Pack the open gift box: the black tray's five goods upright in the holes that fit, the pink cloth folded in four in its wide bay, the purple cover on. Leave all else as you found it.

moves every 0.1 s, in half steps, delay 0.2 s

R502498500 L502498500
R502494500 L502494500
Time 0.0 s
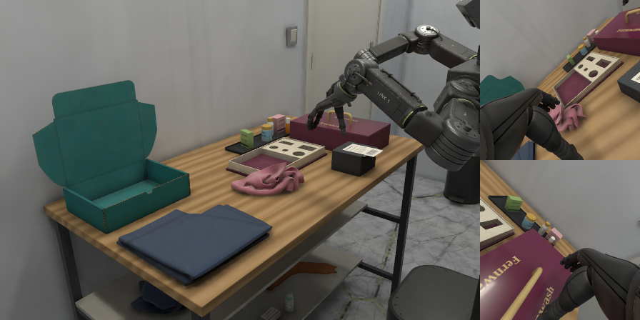C522 R598604669500600500425500566080t513490603i518589604m503590605r489590602l476588586e685545683 L563592544500600500575500434081t513510603i518411604m503410605r489410602l476412586e621582475

R502480500e498484500 L504480500e498482500
R504462500e500466500 L504462500e500464500
R504444500e500450500 L504444500e498450502
R504436500e500442498 L504436500e496444502
R502438500e498444498 L502436500e496444502
R502444500e498446498 L502442500e498446502
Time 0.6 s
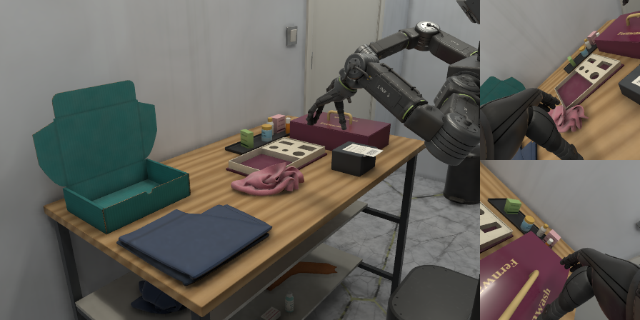C522 R598599669500600500425500566080t513490603i518589604m503590605r489590602l476588586e685540683 L563587544500600500575500434081t513510603i518411604m503410605r489410602l476412586e620578476

R502446498e498448500 L502444500e498446500
R504448498e498448500 L504448500e500446500
R504458498e496454502 L504458500e506448499
R504476500e494470499
hold
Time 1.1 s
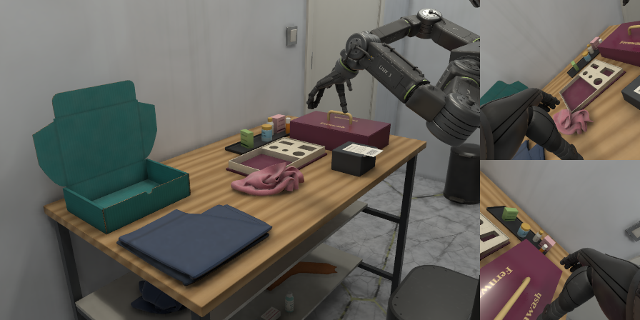C522 R598587669500600500425500566080t513490603i518589604m503590605r489590602l476588586e685529683 L563575544500600500575500434081t513510603i518411604m503410605r489410602l476412586e620566476

hold
hold
hold
hold
B500501502
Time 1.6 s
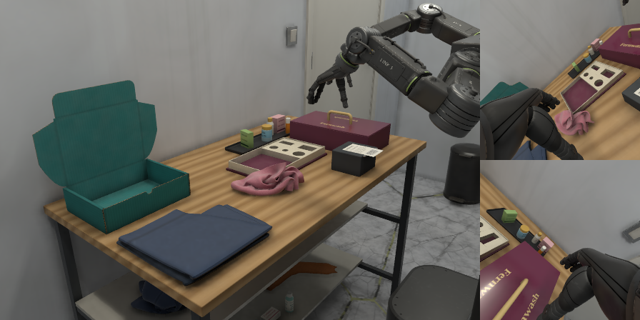C522 R598584669500600500425500566080t513490603i518589604m503590605r489590602l476588586e685525683 L563572544500600500575500434081t513510603i518411604m503410605r489410602l476412586e621562476

B497509512
B493521530
B489532546
B486537554
B487535551
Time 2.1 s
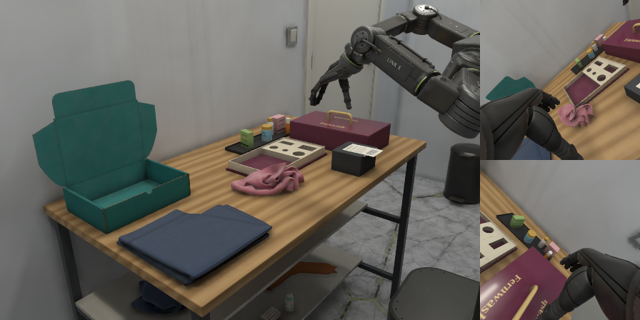C522 R591584659500600499421500562080t513490603i518589604m503590605r489590602l476588586e679525678 L563572532500600499579500438081t513510603i518411604m503410605r489410602l476412586e623562468

B490527539
B496514521
B503504513
L504494515 B512500521
B522501538
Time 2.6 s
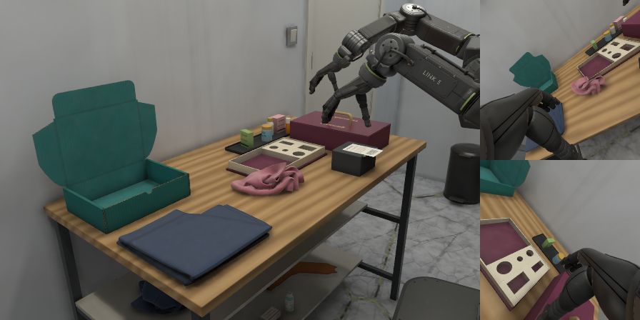C522 R575583627500600501414500550080t513490603i518589604m503590605r489590602l476588586e658525659 L564572497500600501587500450081t513510603i518411604m503410605r489410602l476412586e634562443

B531504553
B536506563
B537506566
B535505563
B531504555
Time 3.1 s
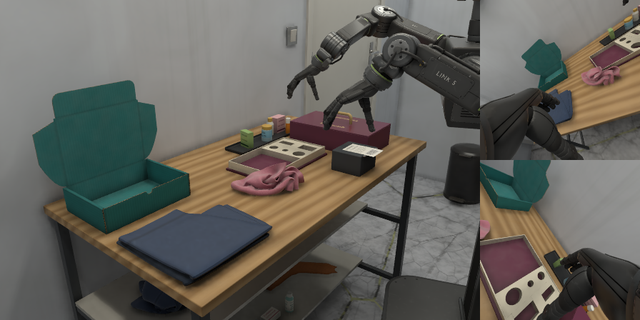C522 R550584611500600500406500535080t513490603i518589604m503590605r489590602l476588586e631525656 L562573481500600500594500465081t513510603i518411604m503410605r489410602l476412586e640562439

B524503542
B514502525
hold
hold
hold
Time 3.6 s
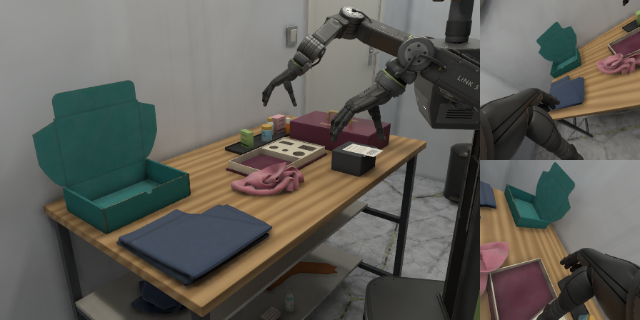C522 R531584592501600500402500520080t513490603i518589604m503590605r489590602l476588586e600525648 L563573466500600500598500480081t513510603i518411604m503410605r489410602l476412586e648562436

hold
hold
hold
hold
hold
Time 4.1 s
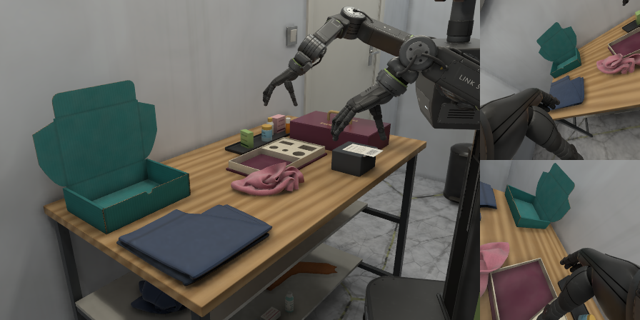C522 R532584593500600500402500520080t513490603i518589604m503590605r489590602l476588586e600525648 L563572466500600500598500480081t513510603i518411604m503410605r489410602l476412586e647562436

hold
hold
hold
hold
hold
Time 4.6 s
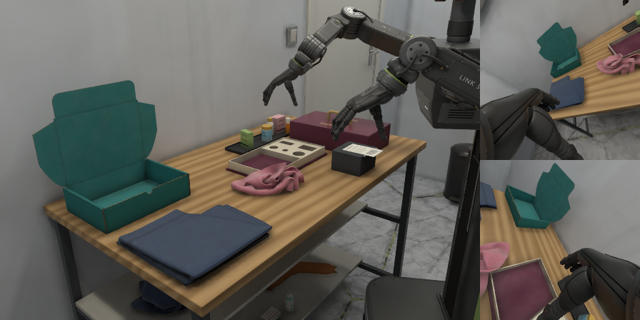C522 R532584593500600500402500520080t513490603i518589604m503590605r489590602l476588586e600525648 L563572466500600500598500480081t513510603i518411604m503410605r489410602l476412586e648562436

hold
Ri501500500r500495501l500499500
Rm501500500r500472498l501485506
Ri502500500m502500500r501448478l504459500
Rr502455460l506448478
Rr501476459l504465462
Rr501494478l502487468
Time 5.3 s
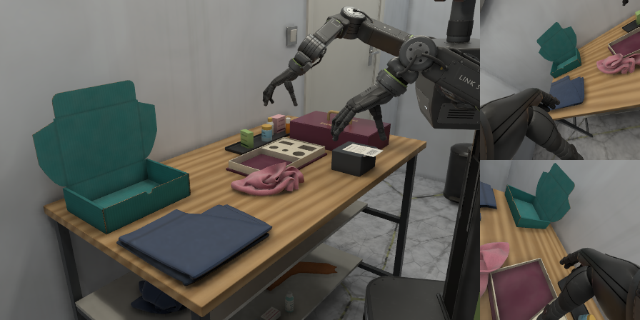C522 R532584593500600500402500520080t513490603i519589604m504590605r491557598l478568592e600525648 L563572466500600500598500480081t513510603i518411604m503410605r489410602l476412586e648562436

Rr500499494l500500485
Rr500500498l500500495
Rr500500498l500501497
R506502497494500497500
R511508487487500493500r500500498
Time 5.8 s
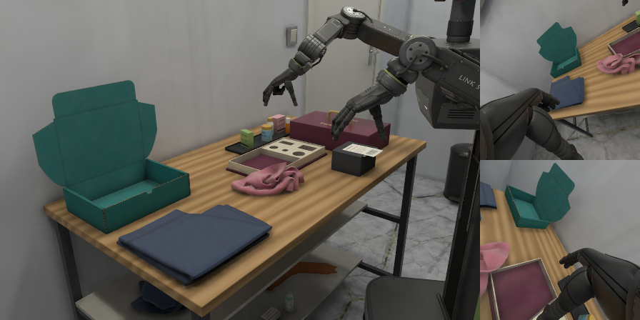C522 R532584593500600500402500520080t513489603i520589604m505590605r491533558l482533552e600525648 L563572466500600500598500480081t513510603i518411604m503410605r489410602l476412586e648562436

R519514474475500485500e497512506
R525516458462500478500e497516508
R532516443447502472500e497522512
R536510427433504467500e498530518
R539496418419508463500e498538522
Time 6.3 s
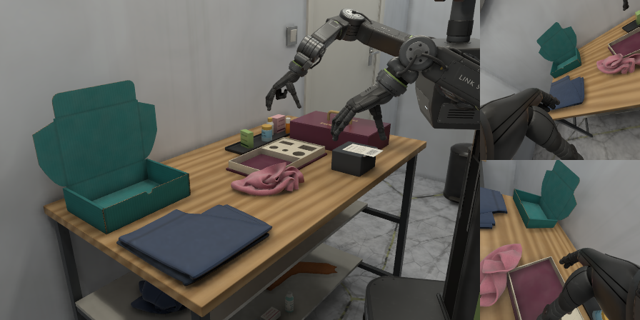C522 R535586587509598485403512519080t513489603i520589604m505590605r491533556l482533550e600526649 L563572466500600500598500480081t513510603i518411604m503410605r489410602l476412586e648562436

R536474411406512460500e497544524
R526450410394520457500e501548528
R507422418384530453500e501554528
R484398438377540451500e503560530
R455378469371552450500e507564533
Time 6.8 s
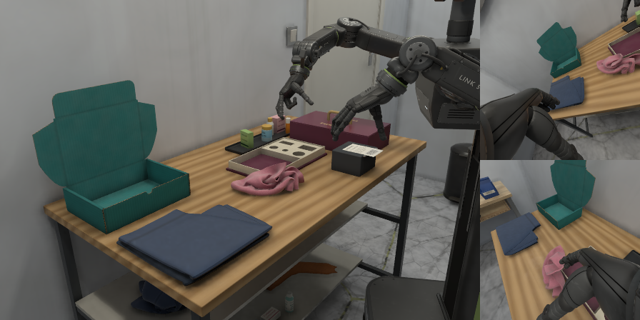C522 R542582567529566431412547508080t513489603i520589604m505590605r491533556l482533550e599533653 L563572466500600500598500480081t513510603i518411604m503410605r489410602l476412586e648562436

R424372512367564446500e509568533
R393378561367576442500e514572536
R370402611370586436500e516570534 Le498500500
R358442658377596429500e518570536
R358492698384602419500
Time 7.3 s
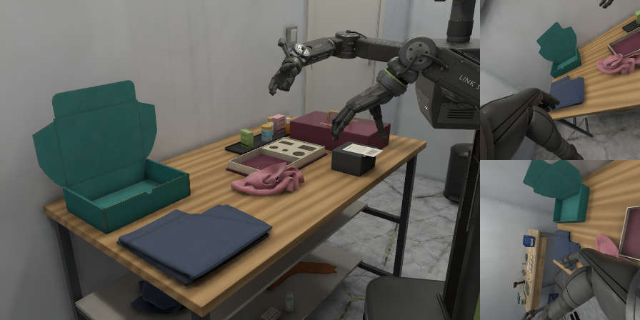C522 R528555564499476403434573482080t513489603i520589604m505590605r491533556l482533550e601545660 L563572466500600500598500480081t513510603i518411604m503410605r489410602l476412586e648562436

R373548726391602410500e529570533
R397596750394604400500e533564534
R433638774387604389500e542560539
R478666797374608382500e553552546
R534678803360614382500e567542553
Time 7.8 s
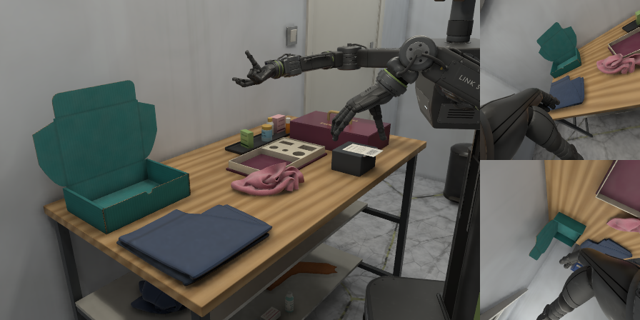C522 R498557609420447473461581455080t513489603i520589604m505590605r491533556l482533550e606558667 L563572466500600500598500480081t513510603i518411604m503410605r489410602l476412586e648562436

R586676785351616388500e571534554
R627658745350616398500
R652630697355612408500
R661596652364606421500
R657562615376598433500
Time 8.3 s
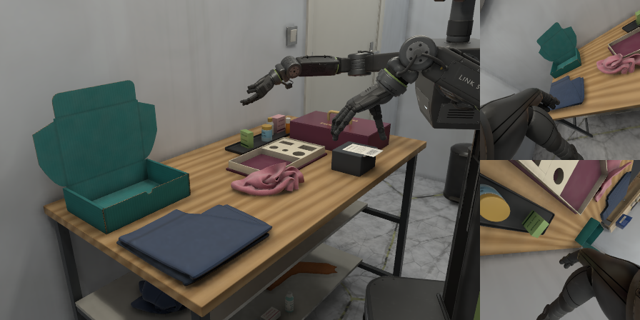C522 R509595670426540554460539417080t513489603i520589604m505590605r491533556l482533550e620567678 L563572467500600500598500480081t513510603i518411604m503410605r489410602l476412586e648562436

R644532588390588442500
R624510565405576452500e556500524
R601496549423562464500e548502519
R577490534443546472500
R552488522462532482500
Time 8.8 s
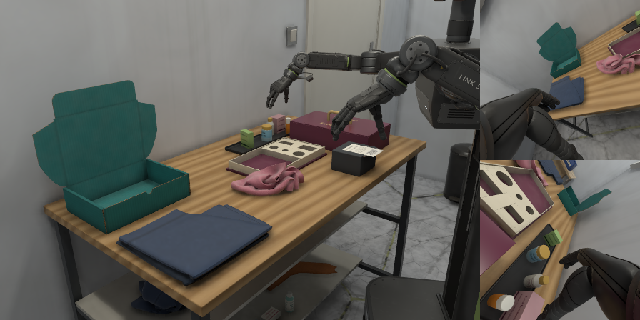C522 R540608690487597521420503441080t513489603i520589604m505590605r491533556l482533550e635567686 L563572467500600500598500480081t513510603i518411604m503410605r489410602l476412586e648562436

R529490511477518490500
hold
hold
R504498500
hold
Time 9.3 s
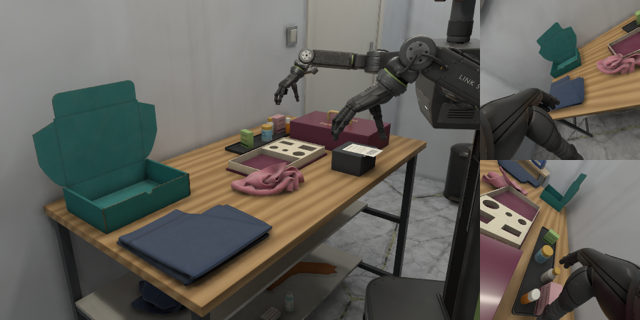C522 R549607693500600500410500456080t513489603i520589604m505590605r491533556l482533550e641567688 L563572467500600500598500480081t513510603i518411604m503410605r489410602l476412586e647562436

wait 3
R502498498
hold
hold
Ri500499500
Rt500506501i500491501m500494500
Rt500511501i500486501m500488500
Rt500512501i500487500m500488500
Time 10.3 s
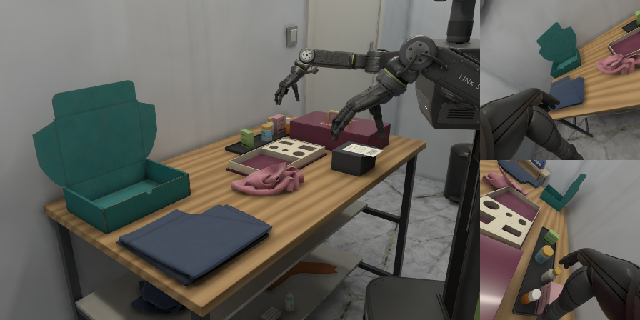C522 R549606693500600500410500456080t513490603i520588605m505589605r491533556l482533550e641567688 L563572467500600500598500480081t513510603i518411604m503410605r489410602l476412586e647562436

Rt500512500i500488500m500488500
Rt500512500i500490500m500488500
Rt500506500i500495500m500489500
Rt500505500i500497500m500495500
Rt500504500i500498500m500497500
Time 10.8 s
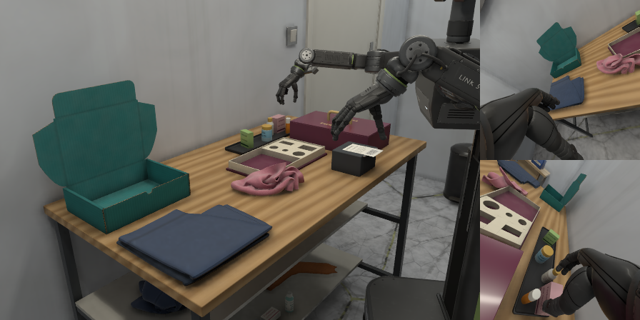C522 R549606693500600500410500456047t513508605i520567605m505570605r491533556l482533550e641567688 L563572467500600500598500480081t513510603i518411604m503410605r489410602l476412586e647562436

Rt500501500i500499500m500499500
Rt501513498i500493499m500492498r500501498l500500499
Rt500502500i500499500m500499500r500500499l500499500
Ri500501500m500502500
Rr500500501
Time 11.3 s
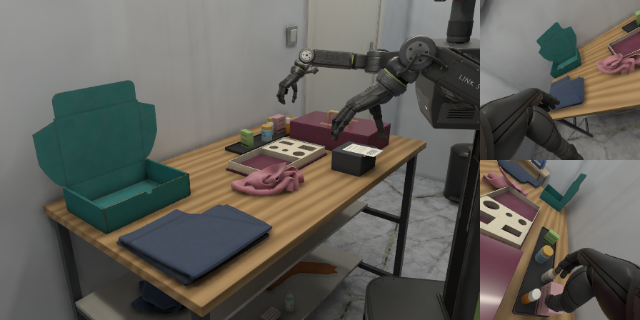C522 R549606693500600500410500456032t513517604i520562605m505562604r491534555l482533550e641567688 L563572467500600500598500480081t513510603i518411604m503410605r489410602l476412586e647562436

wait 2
R502500500
R504512500
R504532500
R504552500
R504568500
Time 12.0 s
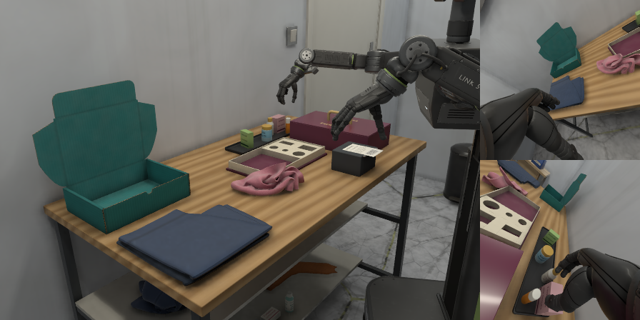C522 R549607693500600500410500456038t513514605i520565605m505565605r491534556l482532550e641567688 L563572467500600500598500480081t513510603i518411604m503410605r489410602l476412586e647562436

R504572500
R504570500
R504562500
R502552500
R502536500
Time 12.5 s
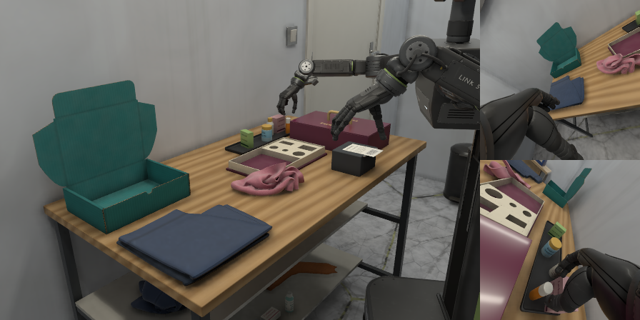C522 R550620693500600500410500456038t513514605i520565605m505566605r491534556l482532550e641572687 L563572467500600500598500480081t513510603i518411604m503410605r489410602l476412586e647562436

hold
hold
hold
Rt500502500
Rt500506500i500496500m500495500
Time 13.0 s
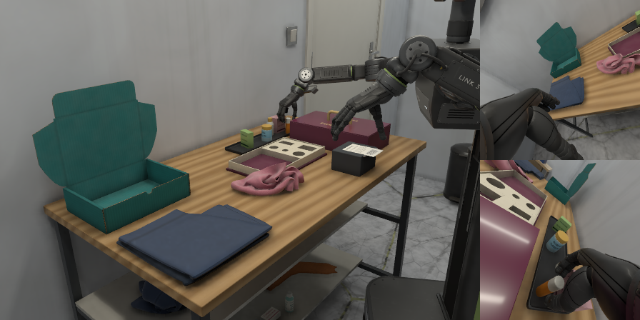C522 R550627693500600500410500456038t513514605i520565605m505566605r491534556l482532550e640575686 L563572467500600500598500480081t513510603i518411604m503410605r489410602l476412586e647562436

hold
Rt500505500i500495500m500495500
Rt500504500i500496500m500495500
Rt500504500i500496500m500496500
Rt500504500i500496500m500495500
Rt500504500i500496500m500496500
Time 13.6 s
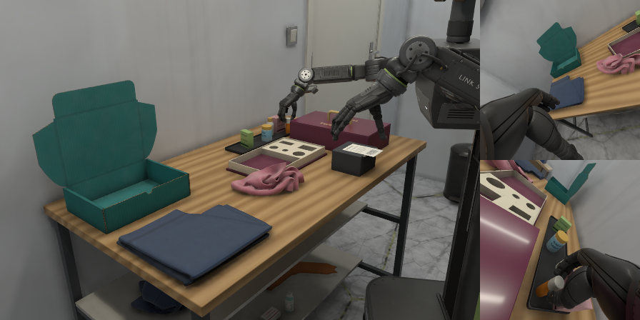C522 R550627693500600500410500456024t513521605i520559605m505558605r491534556l482532550e640575686 L563572467500600500598500480081t513510603i518411604m503410605r489410602l476412586e647562436

Rt500504500i500496500m500496500
Rt500505500i500496500m500495500
Rt499500500i500495500m501500500
R502500500t500506498i500498499m500498499
Rt501513496i499496499m500495498r500500498l501501498
Rt502518494i499495498m499493497
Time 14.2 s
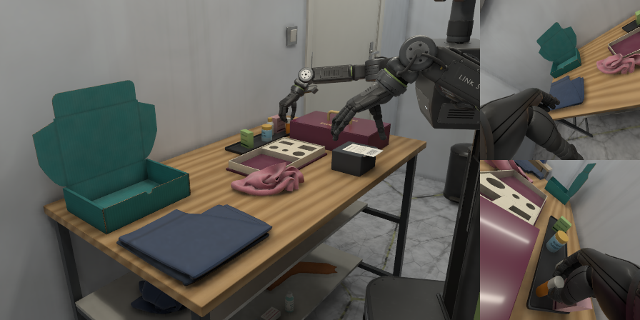C522 R550627693500600500410500456016t513524605i520553606m505553606r491534556l482532550e640575686 L563572467500600500598500480081t513510603i518411604m503410605r489410602l476412586e647562436

Rt502513496i499495498m499494498r500500497l501500498
Rt501513496i499493498m500493497l501500498
Rm500493497r500500498
R502480498r500500498l500500498
R502452498
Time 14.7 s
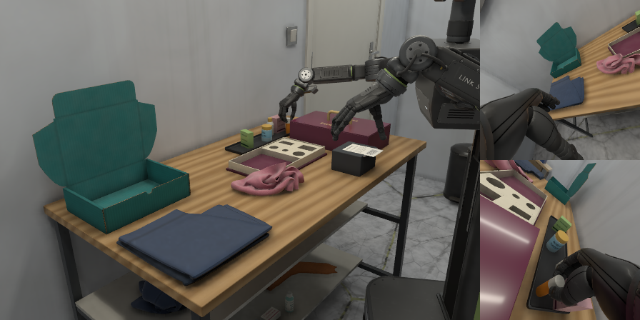C522 R550627693500600500410500456014t513527604i520554605m505553605r492534553l483533548e640575686 L563572467500600500598500480081t513510603i518411604m503410605r489410602l476412586e647562436

R500422500r500500498l500500498
R502400500
R499390490t501513496r500500498l500501498
R499388476
R494410445t501514496r500501498e497466506
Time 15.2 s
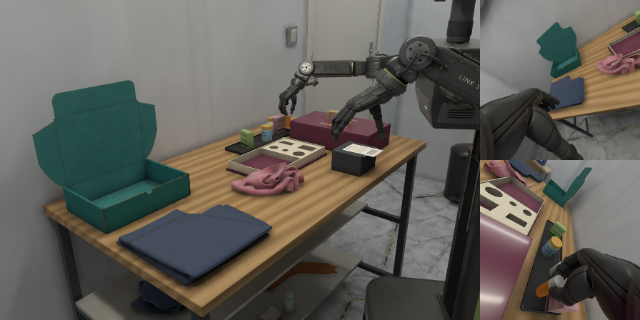C522 R550617693500600500410500456014t513527604i520553605m505553605r492533550l482533545e641571687 L563572467500600500598500480081t513510603i518411604m503410605r489410602l476412586e647562436

R490440408t501516495i498492497m500492497l500501499
R485470380t502517494i498491497m500491497r500501499
R482488365r500501499
R481496359
R483498357t501518494r500501499
